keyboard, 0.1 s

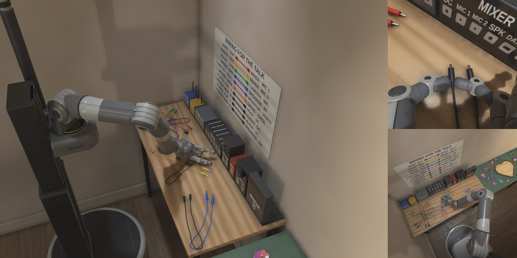R -6 1373 1452, 51 68 54, 80 -13 -59, 5, tips 0 -15 158, 30 121 160, 0 13 160, -30 125 157. Base. Camera 1382, -1 64 77, 100 1 0

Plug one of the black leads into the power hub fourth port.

> x5 thumb 0 7 -4 index 0 -4 3 middle 0 -9 -7 ring 0 -3 3
